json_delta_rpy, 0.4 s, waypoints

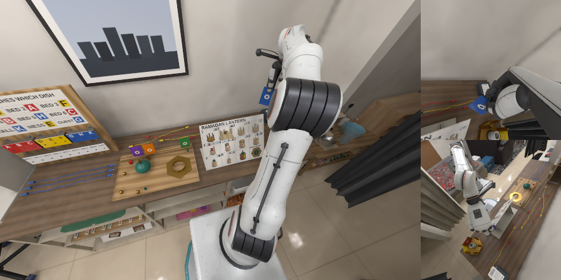R 651 -383 1202, 1 -1 -100, 77 -64 1, 0, tips 22 56 176, 34 74 178, 10 74 178, -15 61 79, -31 59 72. Base. Head -15 48. Camera 18 135 1597, 65 -17 -74, -26 -97 0

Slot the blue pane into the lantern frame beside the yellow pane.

{"arm": {"position": {"x": -47.6, "y": -105.7, "z": -32.6}, "rotation": {"roll": -0.7, "pitch": -0.6, "yaw": -6.1}, "thumb": {"thumb_x": 2.8, "thumb_y": 22.7, "thumb_z": -8.3}, "index": {"index_x": -2.8, "index_y": -11.5, "index_z": -4.8}, "middle": {"middle_x": -1.5, "middle_y": -11.4, "middle_z": -5.8}, "ring": {"ring_x": -0.4, "ring_y": 0.5, "ring_z": -0.4}, "little": {"little_x": 0.7, "little_y": -0.1, "little_z": 0.0}}, "head": {"pan": -0.1, "tilt": 0.0}}
